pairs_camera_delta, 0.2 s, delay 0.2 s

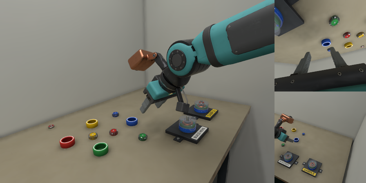R 47 50 559, -34 59 73, -81 21 -54, 56. Base. Camera 300, -4 -96 -28

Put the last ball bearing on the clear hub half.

position x=-118 y=+1 z=+17 rotation rx=-0.1 ry=-11.1 rz=-2.5 grip=-5 | base forward=+0 left=+0 turn_left=+0.0
